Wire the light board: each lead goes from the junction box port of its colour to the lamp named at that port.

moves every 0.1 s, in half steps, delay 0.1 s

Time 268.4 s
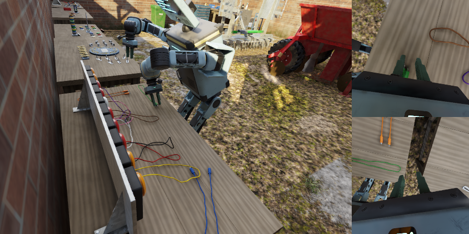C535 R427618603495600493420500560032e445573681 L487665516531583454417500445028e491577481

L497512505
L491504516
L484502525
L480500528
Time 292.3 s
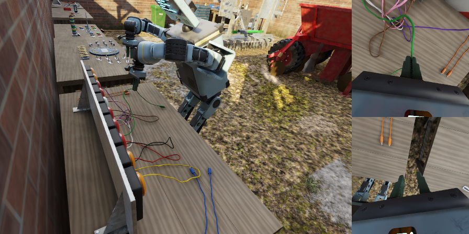C535 R427618603495600493420500560032e445573681 L452635507485598486432500573003e509558460

hold
L479504493495500504500
L454508489494500508500
L441518491491500509500
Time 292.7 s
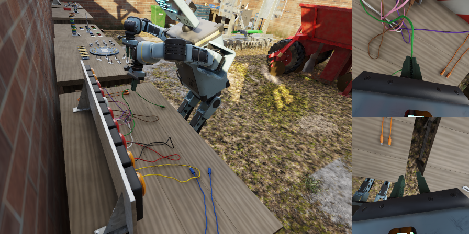C535 R427618603495600493420500560032e445573681 L449636506483597484432500573003e508558461

L439528495490500510500
L451540503493500510500e470518531
L462552511496500507500
L471558516497500505500
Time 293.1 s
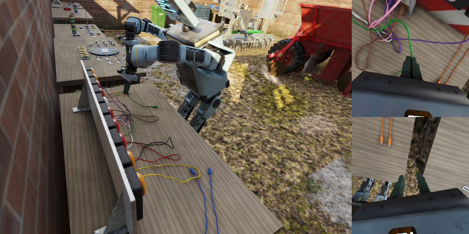C535 R427618603495600493420500560032e445573681 L437643506477595478432500573003e502562467

L478564515
L483564516499500502500
L488562518
L494556520
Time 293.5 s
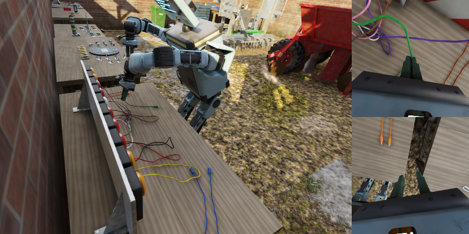C535 R427618603495600493420500560032e445573681 L432657510475594477432500573003e496571473

L498546517
L500526509
hold
L500500500
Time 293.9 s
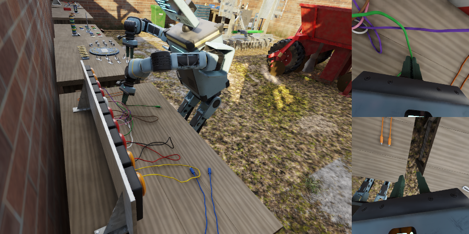C535 R427618603495600493420500560032e445573681 L431665512475594477432500573003e493578476

hold
hold
hold
hold
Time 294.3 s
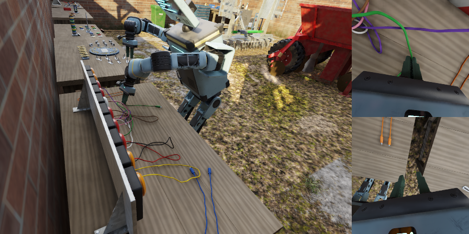C535 R427618603495600493420500560032e445573681 L431665512475594477432500573003e493578476

L500500500500500500529
hold
hold
hold
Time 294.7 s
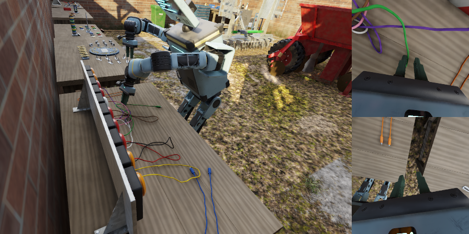C535 R427618603495600493420500560032e445573681 L431665512475594477432500573027e493578476

L500496500
L508470502
L520442506
L543424509
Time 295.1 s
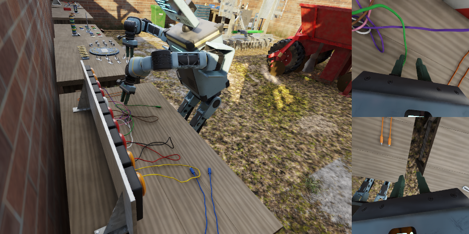C535 R427618603495600493420500560032e445573681 L433661513475594477432500573032e494576476

L567422511500498500500e528432474
L580438511507480499500e530442473
L580460511513460498500
L570478510515446497500
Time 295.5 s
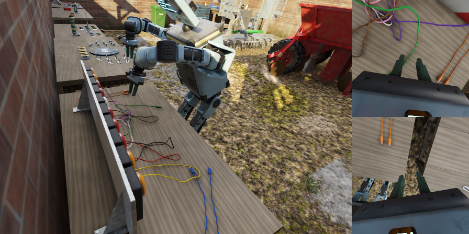C535 R427618603495600493420500560032e445572681 L447646515477595478425497566032e499563470

L560494507518440496500
L549494506515438497500
L547498505514436496500
L543500505512436495500e508498489
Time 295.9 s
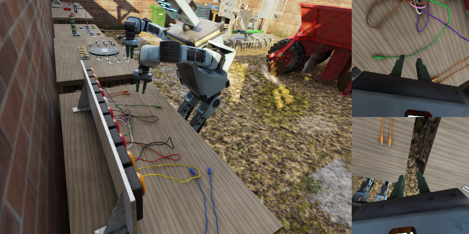C535 R427618603495600493420500560032e445572681 L460644517488598481403493525032e503562466

L540500506510436494500e506496492
L538502505508436493500e508500489
L535500503507434495500
L535506503504434493500
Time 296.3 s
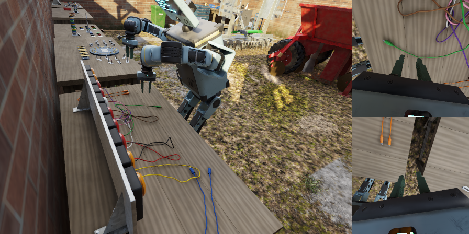C535 R427618603495600493420500560032e445572681 L469643518500599486403496475032e505562463

L536510505503436490500
L534506505500436491500
L535506503498434490500e506498494
L533508502497434489500
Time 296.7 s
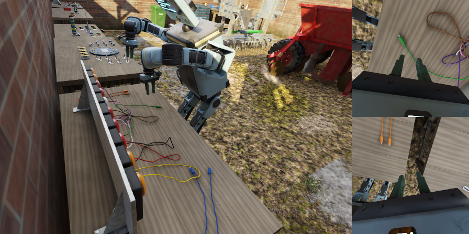C535 R427618603495600493420500560032e445572681 L477645519512599490427502432032e506564461

L530510503494436490500
L529512504492438489500
L528512503492440489500
L523514503494448490500e500500500
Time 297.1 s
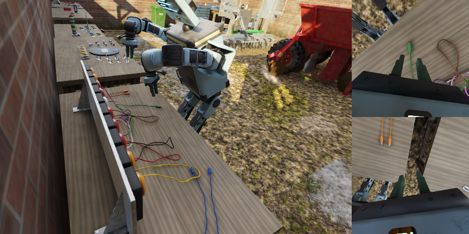C535 R427618603495600493420500560032e445572681 L484647520524597495468503405032e506564461

L517516502493462492500e496500503
L509510500496480495500
hold
L500498500500498500500
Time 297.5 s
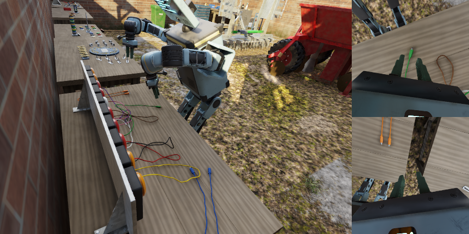C535 R427618603495600493420500560032e445573681 L487650520529596498492500400032e506565461

hold
hold
L505524496499502481500
L509548491497504464500
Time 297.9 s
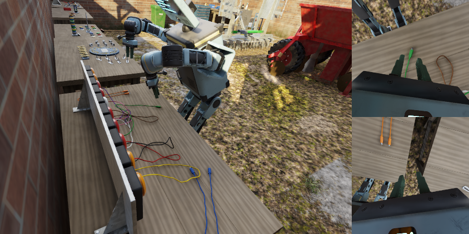C535 R427618603495600493420500560032e445573681 L487650520531595498493500400032e506565461

L509562491496504461500
L506562494497504467500
L505558496497502480500
L503546499498500495500
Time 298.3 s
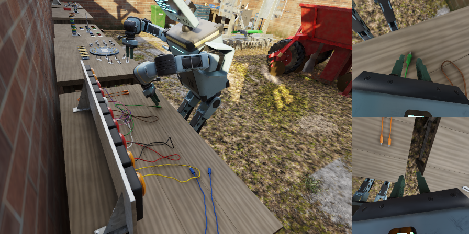C535 R427618603495600493420500560032e445573681 L488664518555583495490500400032e499578467

L502530501
L500516500
L498506499
hold
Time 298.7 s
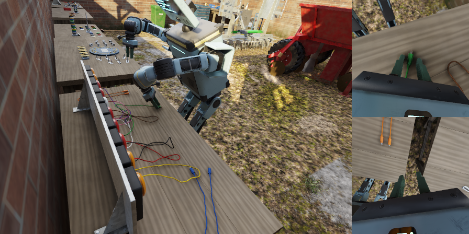C535 R427618603495600493420500560032e445573681 L489669518556583494490500400032e498584469

hold
L498504499502500501468
hold
hold
hold
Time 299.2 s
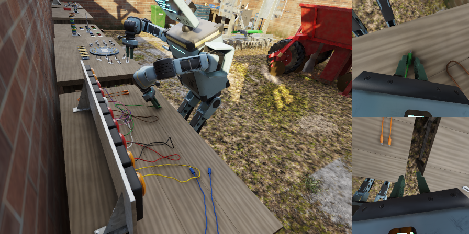C535 R427618603495600493420500560032e445573681 L488669518556583494490500400014e498584468

L500498504
L495470502
L486434497504504502500
L474412493508514506500
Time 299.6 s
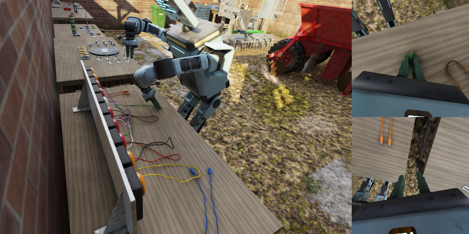C535 R427618603495600493420500560032e445573681 L488667518556583494490500400012e498582468

L464406490512526511500
L457414488517538516500e513444493
L454428489520546518500e511454497
L454444489519552519500
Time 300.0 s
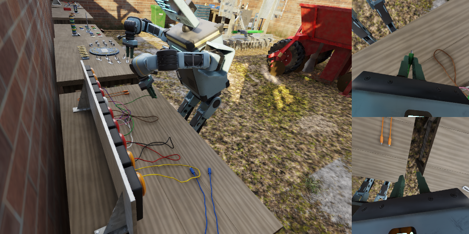C535 R427618603495600493420500560032e445573681 L481647516547588493471507405012e501570465

L453456486516556520500
L452466488515558519500
L452472488513560518500
L454476489510560519500
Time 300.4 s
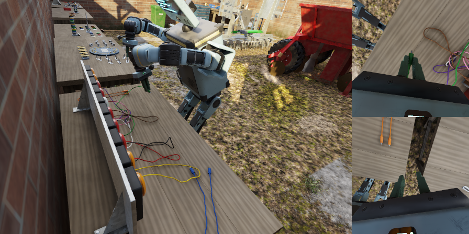C535 R427618603495600493420500560032e445572681 L470636514530595488433512427012e503564464

L454480489507560520500
L452484488504560518500e505486498
L452486488500562516500
L452490488496562516500
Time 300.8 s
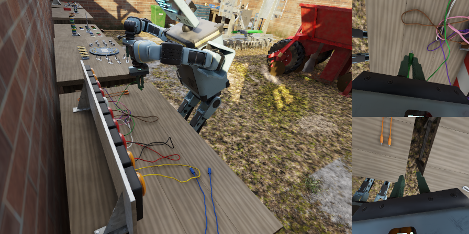C535 R427618603495600493420500560032e445573681 L460632511510598485406504465012e505562463

L450492487493562517500
L450494487491562516500
L450496487488562514500
L449500486486560513500
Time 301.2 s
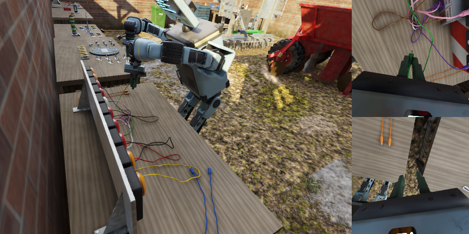C535 R427618603495600493420500560032e445573681 L449630508490597480401492513012e505562462

L445502484483560514500
L443506483479558514500e497496505
L440508481475556512500
L435512481474554511500
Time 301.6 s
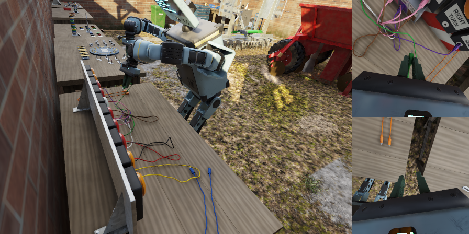C535 R427618603495600493420500560032e445573681 L437630504470593477418488557012e505562463

L429518480474552511500
L421524474477542508500
L420528471483530507500
L430530474489518503500
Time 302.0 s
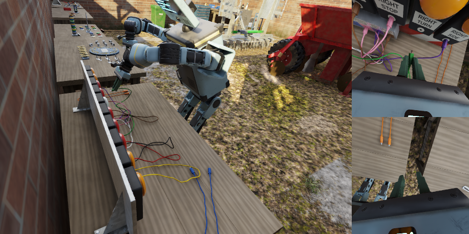C535 R427618603495600493420500560032e445573681 L421634499454585474446497584012e502565465

L446526478496506503500
L471514487
hold
hold
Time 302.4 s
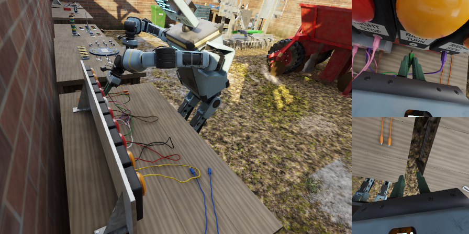C535 R427618603495600493420500560032e445573681 L409639495451583474453500588012e498571469

hold
hold
hold
L493500496
L486500492
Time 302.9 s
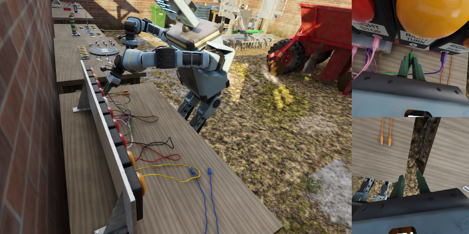C535 R427618603495600493420500560032e445573681 L409639495450583474453500588012e498571469

L483502493
L485500494
L488500493
L488500493
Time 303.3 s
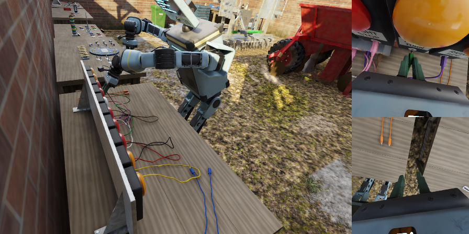C535 R427618603495600493420500560032e445573681 L406639493451583474453500588012e497572470

L486500492
L482500491
hold
L486502492498500504500
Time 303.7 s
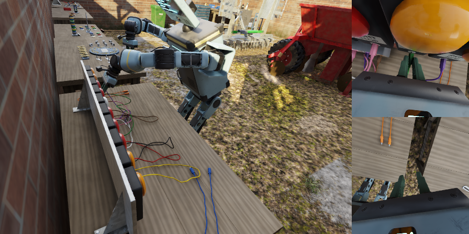C535 R427618603495600493420500560032e445573681 L405639493452584474453500588012e496573471

hold
hold
L479500489
L472500485
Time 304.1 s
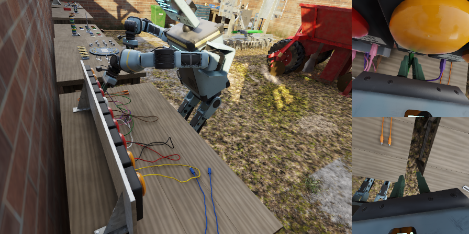C535 R427618603495600493420500560032e445573681 L404639493452583473452500588012e496573472

L474500489
L480500491
L490500497
L503498504
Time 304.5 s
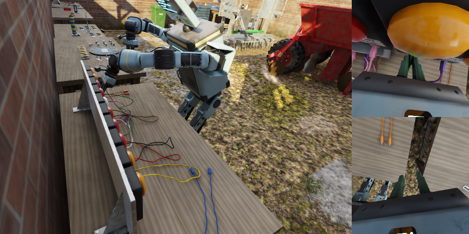C535 R428618603494600493420500560032e445573681 L404639492452584474452500588012e496573473

L504498505
L504498505
hold
hold
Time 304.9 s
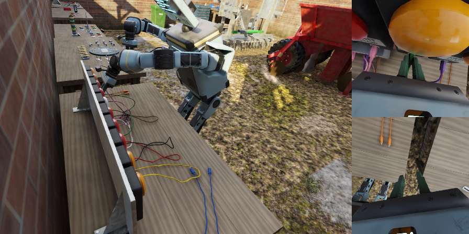C535 R427618603495600493420500560032e445573681 L404639492450583473452500588012e496573471

L504498505500500500520
hold
hold
hold
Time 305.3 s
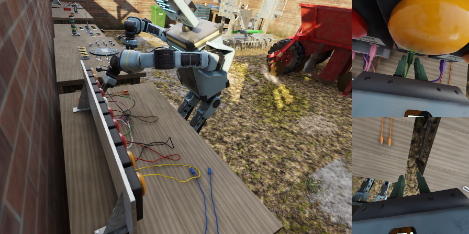C535 R427618603495600493420500560032e445573681 L404639493450582473453500588029e496572471

R500500496500502500500 L502496501
R501504478501514498500 L520474509501502498500
R501506460500530496500 L546446516
R500508454501548494500 L570430513501504494500e539436466
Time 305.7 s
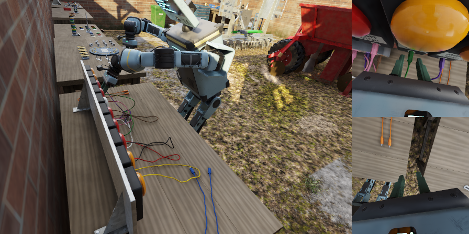C535 R427619601495600493423500564032e444572679 L406636494451583474453500588032e498570470

R499510459501558494500 L589428507501506489500
R499512463502564492500 L604434497501510485500
R500512466502566492500e480486462 L611446484501514480500e538474468
R502512467504568493500e482484465 L615460471503516477500e580470441
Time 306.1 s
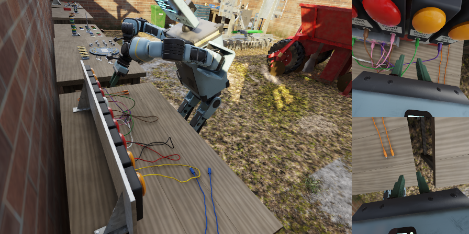C535 R427621592499600496456503590032e437570670 L425621495455586477458502591032e509557461

R501512469503568495500 L618472461508518477500e591472440
R502512471506566494500 L618486454507518474500
R499508472505566496500 L615488451506518476500
R500512475506566497500 L615498446506518476500
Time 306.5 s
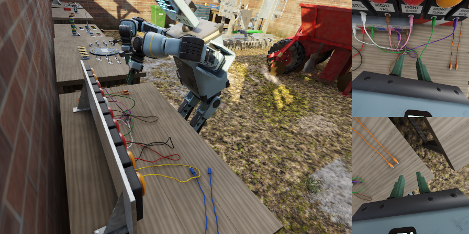C535 R427623585504600499506501600032e433568661 L450614487468593485470505595032e528552448

R500512475507566495500e487492468 L614502443508518477500
R500512475507566495500e487490468 L613506442509518480500
R500512475508568498500 L614510441508516481500
R502512476510568498500 L614512443505514482500e609532479
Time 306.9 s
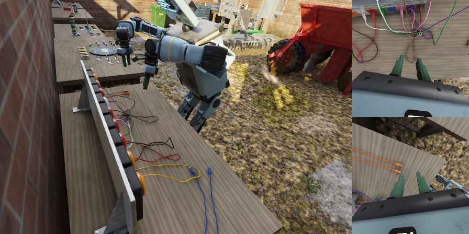C535 R427626579508600502554494584032e430567654 L475614475481598494485503599032e551557437

R502510476511566497500 L608508447505512487500
R501512478511566497500 L593506457505508491500
R499512477512566499500 L572504468502504492500
R500512475512566499500e494492469 L541504483
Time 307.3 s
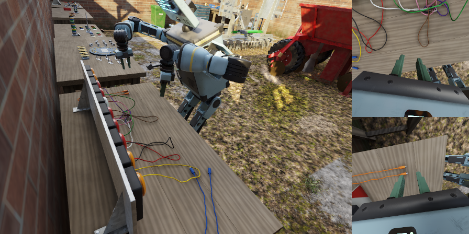C535 R427629574513599505588486546032e428567647 L498616464489599499494500600032e575565434

R499512477512566499500e495490470
R499512477513566500500e495494463 L501500498
R500512475516566500500e495496463 L498500499500500500500
R502512476515566501500e496496469
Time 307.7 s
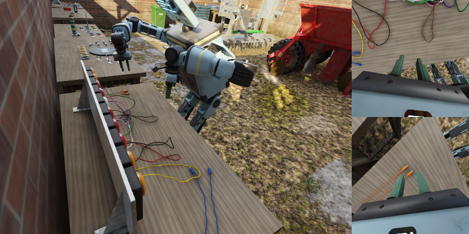C535 R427631569517598508599483496032e427565639 L503616462492600499494500600032e579568434

R502512476517566502500e497494467
R500512475517564502500
R500512475517564502500
R501510473517562502500
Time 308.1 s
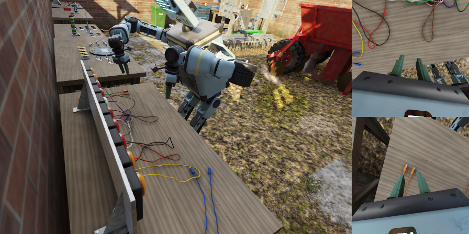C535 R427634563521597511584488447032e426564631 L503616462491600499495500600032e579568434

R500510470517558502500
R500510470514548503500
R501508473512536502500
R502504483506520501500
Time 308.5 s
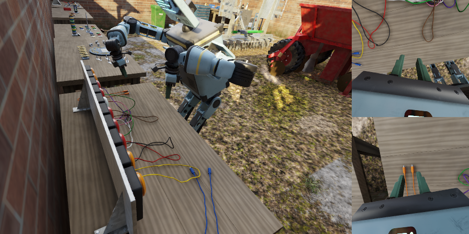C535 R427636557525596513553497415032e426565623 L503616462491600499495500600032e579568434

hold
hold
hold
hold
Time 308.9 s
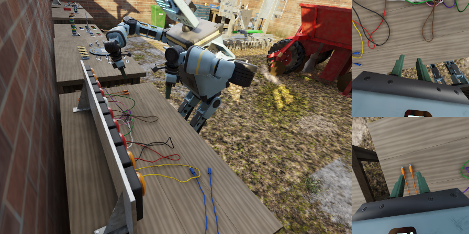C535 R427637555526596513545500411032e426565620 L503616462491600499495500600032e579568434

hold
hold
R501524503504500493500
R503548504509502484500
R504562505513502475500 L500500500
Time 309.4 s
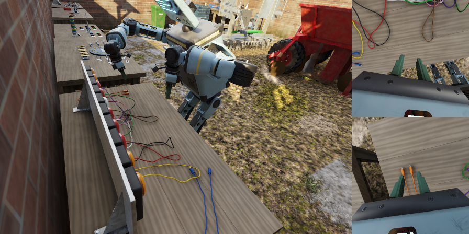C535 R427641555530594515545500411032e426566619 L503616462491600499495500600032e579568434

R503566504514500469500
R503570504512500473500
R504572502510502481500e507552458
R502570501e507544470
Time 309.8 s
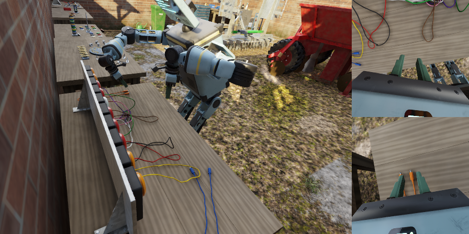C535 R428656556548584524545500410032e425580611 L503616462491600499495500600032e580568434

R500562500501500498500
R502552501
R503540499
R500524500
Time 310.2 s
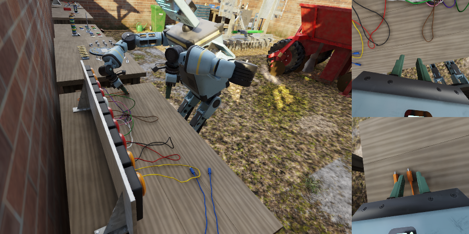C535 R428669557550583525544500410032e427589606 L503616462491600499495500600032e580568434

R498514499
hold
hold
hold
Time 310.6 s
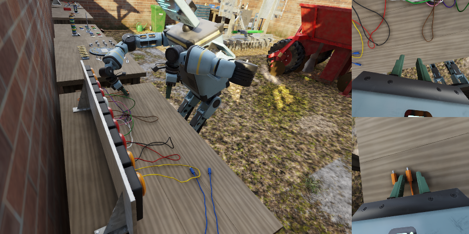C535 R428671557550583525544500410032e427591605 L503616462491600499495500600032e580567434

R498504499500500500468
hold
R499504502
hold
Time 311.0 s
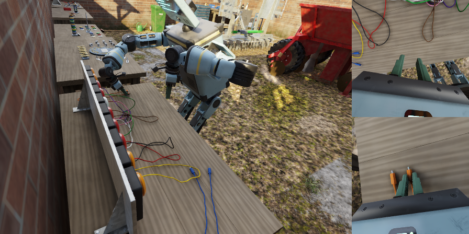C535 R428671556551582525545499411012e427591605 L503616462491600499494500600032e580568434

R502500505
R512472511
R526440514499500502500
R535412514496496503500
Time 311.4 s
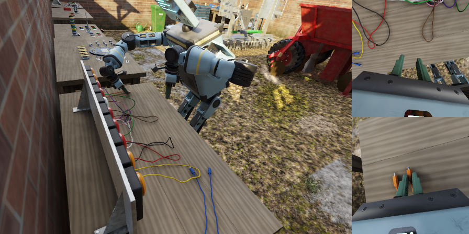C535 R430667557550583525544500410012e426589607 L503616462491600499495500600032e580568434

R544404515493488501500
R548406508483474502500e496436541
R546416502473462504500e500442534
R540430497469454504500e503454529
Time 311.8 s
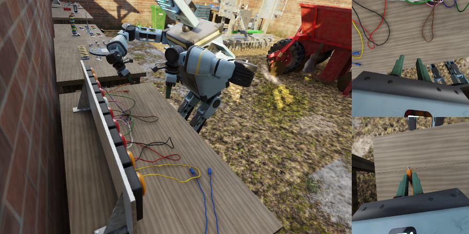C535 R440646559545587523557492418012e425575617 L503616462491600499495500600032e580568434

R534442491468448505500
R531456489468444508500
R525464486470444509500
R523468483472442510500
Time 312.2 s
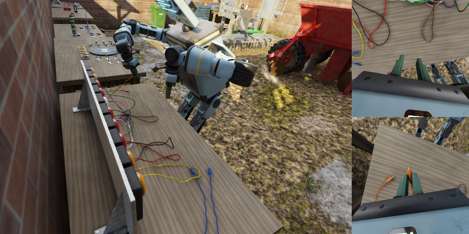C535 R447634557531594516585480451012e425567623 L503616462491600499495500600032e580568434

R521474482474442511500
R519478481475440512500
R516480479479440514500e504480493
R514482478481440515500
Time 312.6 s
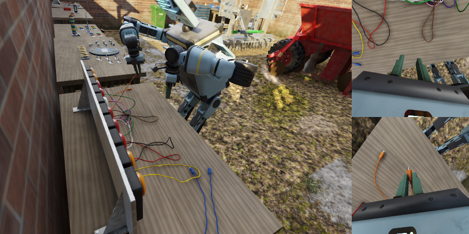C535 R452628553517598508599484498012e426564623 L503616462491600499495500600032e580568434

R514484478483438518500
R512488477485438519500
R511488476488438518500
R510490473491438520500
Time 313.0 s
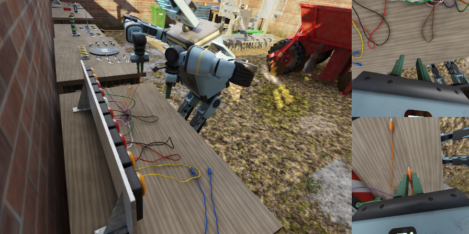C535 R455625548500600499589500545012e427561619 L503616462491600499495500600032e580568434

R510492473494438524500e509482471
R508492472496438525500e512478470
R507494470498440524500
R506496467500440525500
